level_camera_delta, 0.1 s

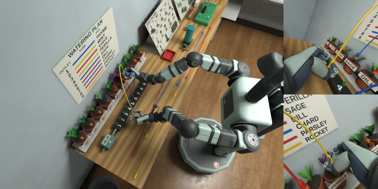R -133 987 693, -95 19 -24, -25 -6 97, 2, tips 15 28 91, 15 47 92, 6 38 52, -9 36 46. L -73 1052 442, -77 18 61, 63 4 78, 2, tips 16 -28 90, 15 -47 92, 6 -38 52, -8 -37 46. Base. Camera 1151, -1 88 48, 100 1 0

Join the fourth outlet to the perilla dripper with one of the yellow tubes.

R487501495502500502498t502516491i503484490m500500500r500499501 L500500500500500500498t501493497i501508495m500500500r500500500 B500500500
